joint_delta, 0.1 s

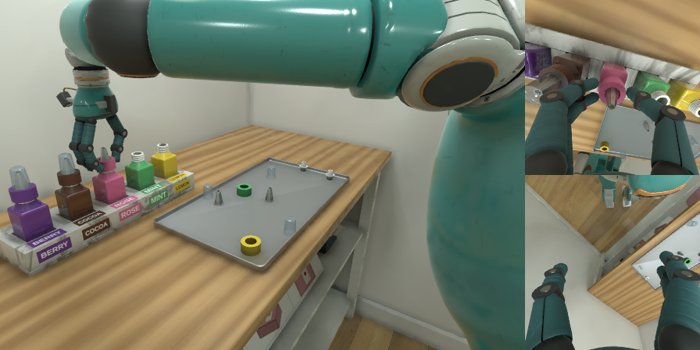R joints 111 53 -47 120 122 -108 11, 293 -83 1162, 0 0 -100, 0 100 0, 126, tips 0 -75 146, 12 74 147, -12 74 147. L joints 54 87 -40 61 -89 89 -49, 445 631 929, 0 0 -100, 80 -60 0, 39, tips 0 29 145, 12 -27 147, -12 -27 147. Torso joints 466. Base. Camera -246 528 1170, 87 -30 -39, -31 -95 3

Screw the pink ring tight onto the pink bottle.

L501500499499501500769501t500500500i500500500m500500500
